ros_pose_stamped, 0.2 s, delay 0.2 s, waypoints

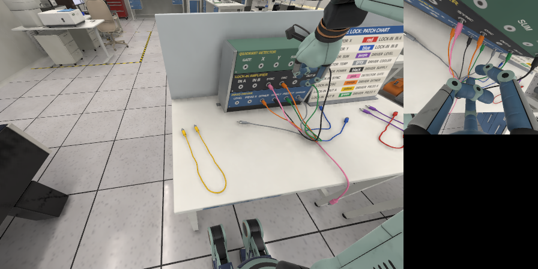R 480 -189 1060, 33 -26 -91, -10 -97 24, 27, tips 0 29 108, 15 9 147, -15 8 147. Base. Head -9 49. Camera 96 198 1276, 65 -10 -75, -15 -99 0
pose: {position: {x: 0.4797, y: -0.1895, z: 1.0598}, orientation: {x: 0.976, y: -0.027, z: 0.175, w: 0.129}}
gripper: {position: 0.0265}
thumb: {thumb_x: 0.0000, thumb_y: 0.0292, thumb_z: 0.1081}
index: {index_x: 0.0149, index_y: 0.0088, index_z: 0.1470}
middle: {middle_x: -0.0151, middle_y: 0.0083, middle_z: 0.1467}
base: {forward: 0.0000, left: 0.0000, turn_left: 0.000}
head: {pan: -0.150, tilt: 0.851}

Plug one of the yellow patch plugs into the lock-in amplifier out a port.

pose: {position: {x: 0.4773, y: -0.1385, z: 1.0398}, orientation: {x: 0.932, y: 0.264, z: 0.116, w: 0.221}}
gripper: {position: 0.0268}
thumb: {thumb_x: 0.0000, thumb_y: 0.0293, thumb_z: 0.1087}
index: {index_x: 0.0159, index_y: 0.0088, index_z: 0.1456}
middle: {middle_x: -0.0157, middle_y: 0.0084, middle_z: 0.1463}
base: {forward: 0.0000, left: -0.0001, turn_left: 0.000}
head: {pan: -0.153, tilt: 0.851}
